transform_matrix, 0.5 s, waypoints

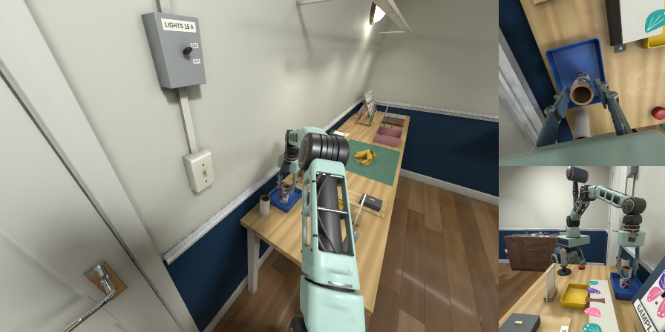R 649 -192 94, 0 1 -100, -75 -66 -1, 57. Base. Camera 7 119 687, 82 -15 -56, -18 -98 0
matrix: 0.660 -0.751 0.001 0.649 -0.751 -0.660 0.009 -0.192 -0.006 -0.007 -1.000 0.094; gripper: 0.057
base: 0.000 0.000 0.000

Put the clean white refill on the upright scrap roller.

matrix: 0.685 -0.728 0.000 0.648 -0.728 -0.685 0.009 -0.190 -0.007 -0.007 -1.000 0.132; gripper: 0.068
